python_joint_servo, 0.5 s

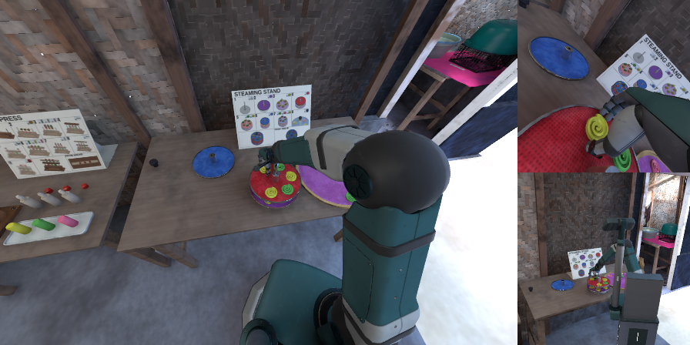R joints -42 23 113 6 0, 463 379 104, 0 0 -100, 75 67 0, 53, tips 15 12 124, 21 81 126, 4 79 125. Torso joints 565. Base. Head 24 53. Camera 8 204 708, 55 25 -80, 41 -91 0
arm.servo_j([-0.726, 0.408, 1.976, 0.113, -0.002])
arm.gripper.move(0.053)
arm.move_thumb(0.015, 0.012, 0.124)
arm.move_index(0.021, 0.081, 0.126)
arm.move_middle(0.004, 0.079, 0.125)
torso.move(0.565)
base.move(0.000, 0.000, 0.000)
head.move(0.422, 0.921)

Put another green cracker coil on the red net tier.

arm.servo_j([-0.658, 0.364, 1.895, 0.237, -0.003])
arm.move_thumb(0.015, 0.013, 0.124)
arm.move_middle(0.004, 0.081, 0.125)
